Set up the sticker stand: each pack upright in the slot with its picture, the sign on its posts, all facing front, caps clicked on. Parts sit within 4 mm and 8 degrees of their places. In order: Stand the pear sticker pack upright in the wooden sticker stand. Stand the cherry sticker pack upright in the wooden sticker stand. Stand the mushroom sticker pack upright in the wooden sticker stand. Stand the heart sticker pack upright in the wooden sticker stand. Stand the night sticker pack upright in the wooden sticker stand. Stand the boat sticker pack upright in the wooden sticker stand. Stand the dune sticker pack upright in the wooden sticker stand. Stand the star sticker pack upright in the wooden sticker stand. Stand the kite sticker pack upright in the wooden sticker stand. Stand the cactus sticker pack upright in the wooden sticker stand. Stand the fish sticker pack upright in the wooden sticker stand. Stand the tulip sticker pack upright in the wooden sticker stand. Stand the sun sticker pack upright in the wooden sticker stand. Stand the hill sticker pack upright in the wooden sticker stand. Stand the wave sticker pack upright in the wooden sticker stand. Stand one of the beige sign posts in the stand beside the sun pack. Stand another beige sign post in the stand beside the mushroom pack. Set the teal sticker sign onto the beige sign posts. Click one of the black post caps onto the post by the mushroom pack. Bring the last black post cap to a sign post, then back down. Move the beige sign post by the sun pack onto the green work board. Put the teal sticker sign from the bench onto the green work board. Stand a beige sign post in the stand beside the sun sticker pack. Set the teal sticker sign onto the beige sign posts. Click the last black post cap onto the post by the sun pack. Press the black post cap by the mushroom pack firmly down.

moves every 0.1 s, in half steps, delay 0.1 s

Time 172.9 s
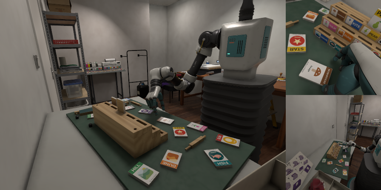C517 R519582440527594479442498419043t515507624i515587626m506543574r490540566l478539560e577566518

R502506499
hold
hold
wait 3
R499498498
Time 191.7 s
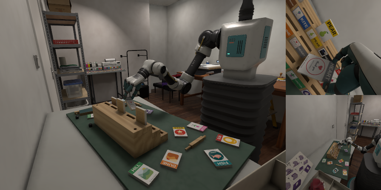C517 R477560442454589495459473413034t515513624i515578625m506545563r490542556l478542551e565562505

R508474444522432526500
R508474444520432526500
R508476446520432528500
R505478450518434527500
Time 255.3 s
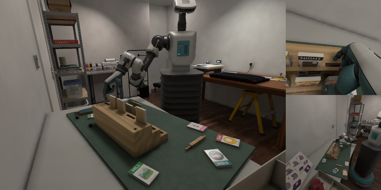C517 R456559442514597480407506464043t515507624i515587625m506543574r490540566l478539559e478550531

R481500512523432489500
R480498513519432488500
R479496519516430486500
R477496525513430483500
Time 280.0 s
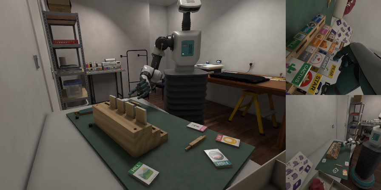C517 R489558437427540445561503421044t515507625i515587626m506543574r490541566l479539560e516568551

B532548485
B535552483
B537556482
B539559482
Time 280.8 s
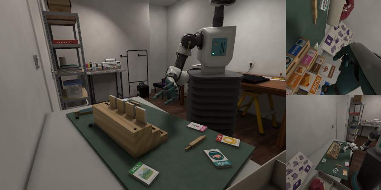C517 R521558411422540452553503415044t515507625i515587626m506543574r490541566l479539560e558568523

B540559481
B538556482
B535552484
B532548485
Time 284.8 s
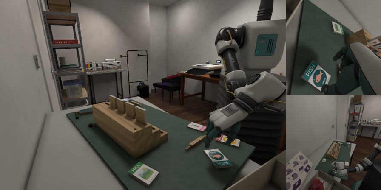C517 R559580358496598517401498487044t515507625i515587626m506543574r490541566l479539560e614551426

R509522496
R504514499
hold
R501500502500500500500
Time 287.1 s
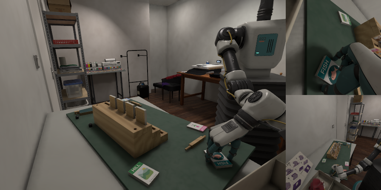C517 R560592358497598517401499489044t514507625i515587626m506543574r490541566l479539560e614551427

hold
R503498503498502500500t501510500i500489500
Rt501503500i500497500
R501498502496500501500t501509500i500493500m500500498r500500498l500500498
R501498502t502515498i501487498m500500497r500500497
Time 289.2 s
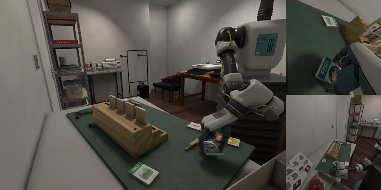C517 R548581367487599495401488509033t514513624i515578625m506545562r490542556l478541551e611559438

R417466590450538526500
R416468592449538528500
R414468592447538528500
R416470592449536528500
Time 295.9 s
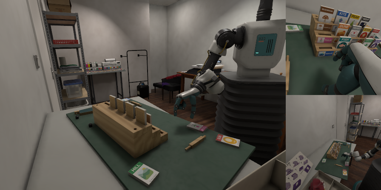C517 R547575411486594469404480483043t515507624i515586626m506544574r490540566l479539559e596566502

R578506485542434496500
R578508487540436496500
R569512489534440496500
R558516492526450496500
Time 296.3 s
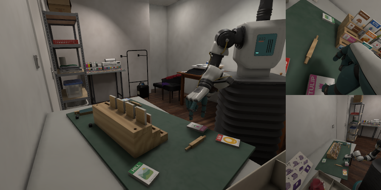C517 R563578409497600493422494437043t515507624i515586626m506544574r490540566l479539559e604570495

R538522495517466498500
R526526496511478499500
R513522497
R504516499
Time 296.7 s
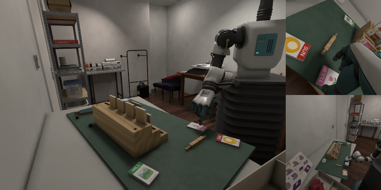C517 R567583409499600499431499427043t515507624i515586626m506544574r490540566l479539559e609571494

hold
hold
R502498499
hold
hold
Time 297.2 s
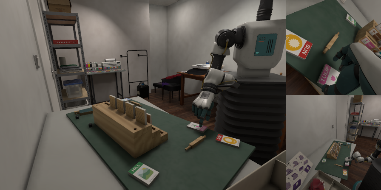C517 R567583409499600499431499427043t515507624i515586626m506544574r490540566l479539559e609571494

hold
R497492503
R492486508
R484480514
R481482518
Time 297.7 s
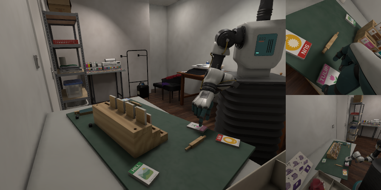C517 R566582410499600499431498427043t515507624i515586626m506544574r490540566l479539559e604569497

R483492516
R491506512
R497514503
R502512499
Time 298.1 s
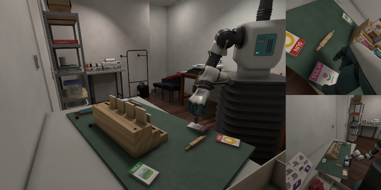C517 R563582413499600499431499427043t515507624i515586626m506544574r490540566l479539559e597566503

R503506497
hold
hold
hold
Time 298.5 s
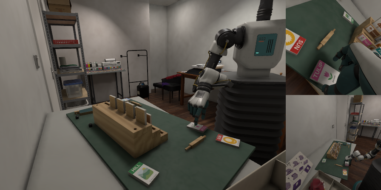C517 R563583413499600499431499427043t515507624i515586626m506544574r490540566l479539559e598566503

hold
hold
hold
R503498497
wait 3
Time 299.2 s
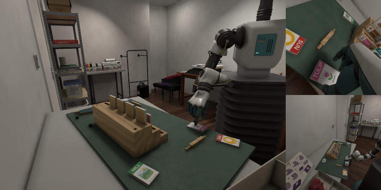C517 R563583413499600499431499427043t515507624i515586626m506544574r490540566l479539559e598566503

R500506498
R502516499
R502526499
R502530499498500500500
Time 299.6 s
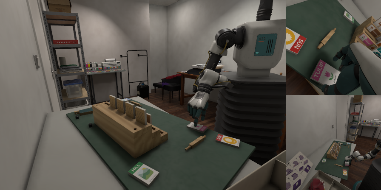C517 R563586413499600499431498427043t515507624i515586626m506544574r490540566l479539559e599567503

R502530499
R502526500
R502516499
R500508498
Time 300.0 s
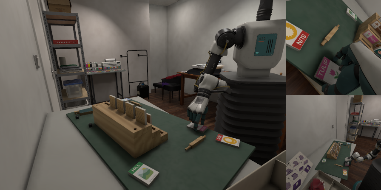C517 R563591413499600498431498427043t515507624i515586626m506544574r490540566l479539559e601567505

hold
hold
R502500499i500501500
hold
hold
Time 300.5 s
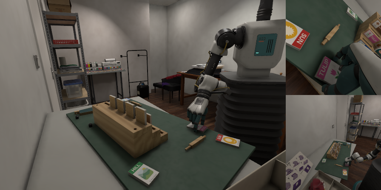C517 R563592413499600498431498427043t515507624i515586626m506544574r490540566l479539559e602567505

Rt500510500i500490500
R500500498500500498500t500504500i500496500r500500499
R502500499499500498500t501509500i501491500m500500497r500500497l500500498
R502502500499500496500t501513499i501485499
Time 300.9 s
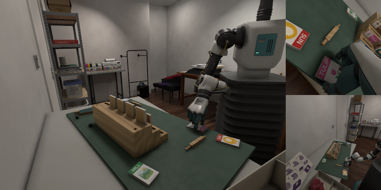C517 R563592413500600497431498427036t515512624i515583626m506544573r490540565l479539559e601566506

Rt501514498m500500497r500500497l501500497
R502502499499500498500t501515498i501485498m500500497r500500497
R502502499i502485498m500500497r500500497l501501498
Rt501515498m500500497r500500497l500500498
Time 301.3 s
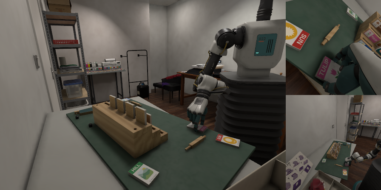C517 R563592413501600496431498428033t514514624i515580625m506544569r490540561l479540556e599566507

Rm500500497r500500497l500500498
hold
Rm500500497r500501497l500501498
R500498498
R500492498
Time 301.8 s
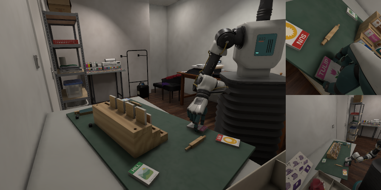C517 R563592413501600496431498428033t515514624i515580625m506544565r491540558l479540553e599565507

R499480496500502500500i501486498m500501498r499501499l500501499
R494466492496506501500
R482458489489516501500
R467456483483528504500r500502499l500500499
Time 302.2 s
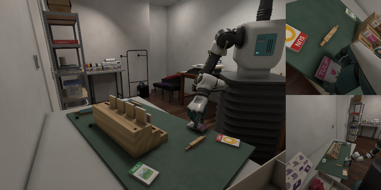C517 R561587412501600493428496431033t515514624i515580625m506545563r490541557l478542552e596565507

R450456477472540505500
R437456471463550507500
R427458469457556507500
R424460468452558508500
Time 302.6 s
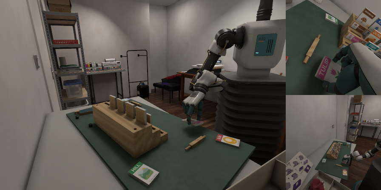C517 R551580407494597476413483454033t515514624i515580625m506545563r490543556l478542551e592564505

R424462468450558508500
R423462470449558507500
R425462470449556507500
R425462470446556509500
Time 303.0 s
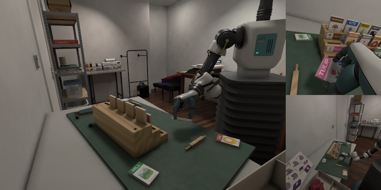C517 R533571400473582449405470503033t515514624i515580625m506545563r490543556l478542551e590565498

R423462470444554508500
R425464472444554508500
R425464472444552510500
R425464472444552510500
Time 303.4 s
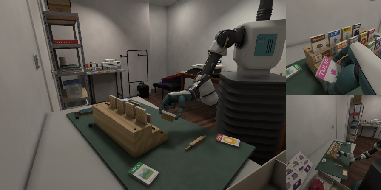C517 R517564394448558437415474547033t515514624i515580625m506545563r490543556l478542551e588566485

R430470474448546511500
R442476477454540509500
R459492483465530508500
R474502489476520504500
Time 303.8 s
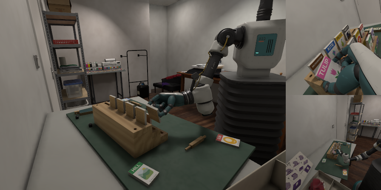C517 R505559390430537439431487572033t515514624i515580625m506545563r490543556l478542551e586564470

R488512497487510503500
R498512500
R501508502
hold
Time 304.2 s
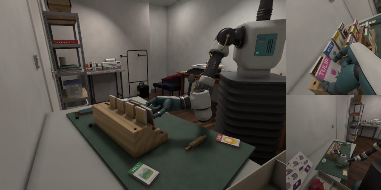C517 R502562389425530441437492577033t515514624i515580625m506545563r490543556l478542551e587564467

hold
hold
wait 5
R501502502502500499500
R502506500503500497500
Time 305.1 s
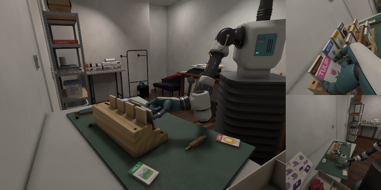C517 R502562389425531441436492577033t515514624i515580625m506545563r490543556l478542551e586564468

R500510500
R500506498
R499504498
R497500495
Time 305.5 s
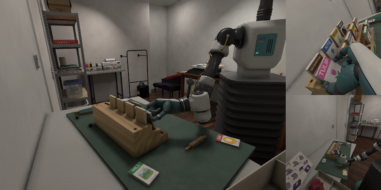C517 R502564389426533442436492577033t515514624i515580625m506545563r490543556l478542551e587564467

R500500494
R503500495
R504502499499502498500
R504502501497502497500
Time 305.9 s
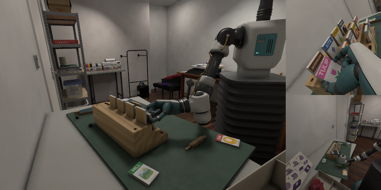C517 R502565388426533442436492577033t515514624i515580625m506545563r490543556l478542551e587564466

R501502504491504494500
R502504509488506491500
R507502514
R514502516
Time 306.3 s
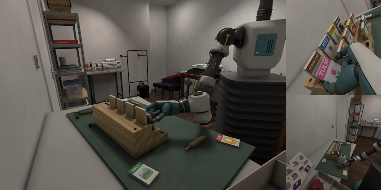C517 R502566389425533442439500579033t514514624i515580625m506545563r490543556l478542551e587564466

R518504517
R517508513
R514512510
R509514504
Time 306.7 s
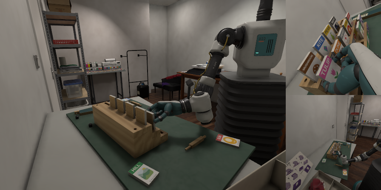C517 R504568391425533442439500579033t515514624i515580625m506545563r490543556l478542551e589565469

hold
hold
hold
Rt501511499i501489499
R503496503500498498500t500504500i500496500
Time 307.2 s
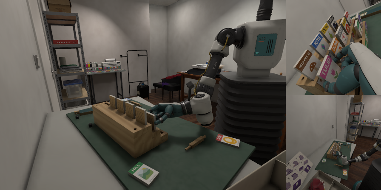C517 R505570391425533442439500579033t515514624i515580625m506545563r490543556l478542551e589565469

R509492506t500499500i500501500
R516486510t500497500i500503500
R529476516502496499500t500495500i500505500
R541474519507490498500t500494500i500506500m500499505r500498504l500499504
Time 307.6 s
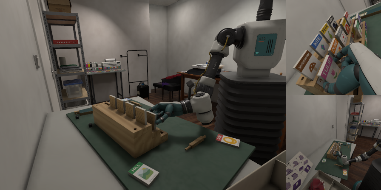C517 R506569393426534441438501578037t514512624i515583625m506545563r490543556l478542551e590566472

R551476517514478495500i500503500m500498507r500499504l500499503
R561486512520466495500t500498500m500498508r500498507l501498505
R568494501527452492500m500500506l500500503
R574502494533442492500m500501504r500500503l500500503
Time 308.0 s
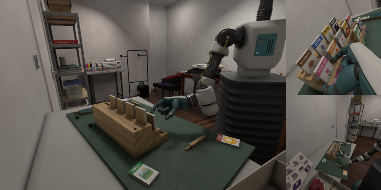C517 R517566395438542434426495567043t514507624i515587625m506542571r490541562l478540555e593568483

R577506489535434492500r500500502l500500503
R580510487534432494500r500500502l501500502
R582512488533432494500m500500501
R584514488532432496500r500500502l501500501
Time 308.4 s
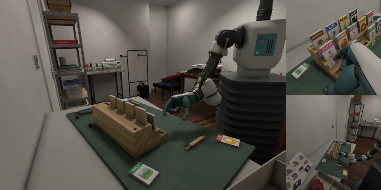C517 R533568393471561426405488528043t514507624i515587625m506544574r490541565l478540558e593567495

R586512487532430498500l500499501
R584512487531430500500
R586514487529428501500
R587516489527428501500
